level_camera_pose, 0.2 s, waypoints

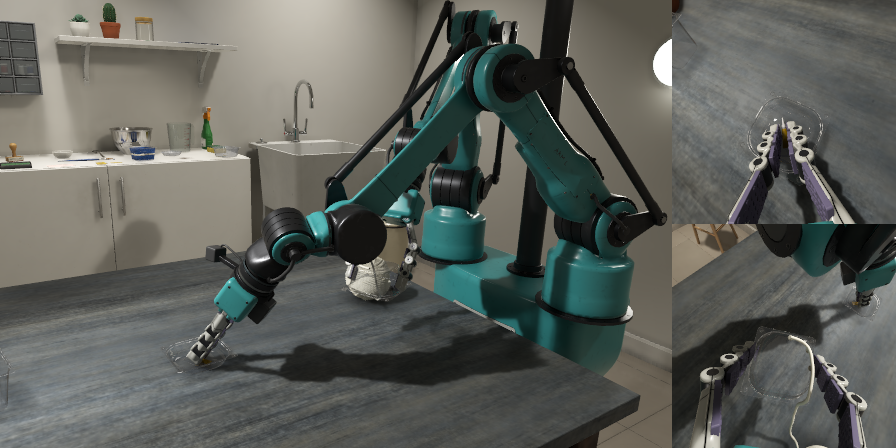R 77 321 858, -28 83 -48, -86 0 51, 82. L -208 421 772, -56 81 17, 29 0 96, 10. Camera 446, 1 26 97, 100 -2 0
R519580465472583452414500551082 L448605443444581517529500596010

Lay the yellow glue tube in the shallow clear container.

R519580465472583452414501551079 L448604443445581517529500596019
